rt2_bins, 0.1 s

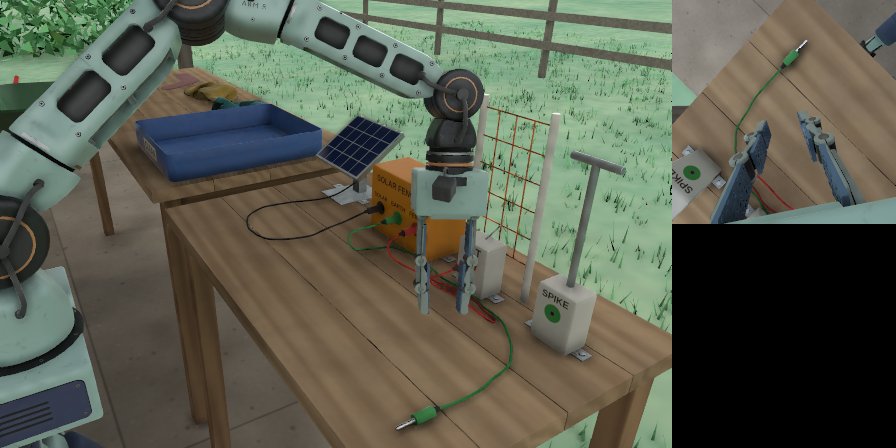R 557 -181 978, -13 -22 -97, -86 51 1, 42. Base. Camera 90 -678 1415, 45 78 -44, 86 -50 0

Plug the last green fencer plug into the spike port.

0 119 119 127 127 128 91 178 128 128 128
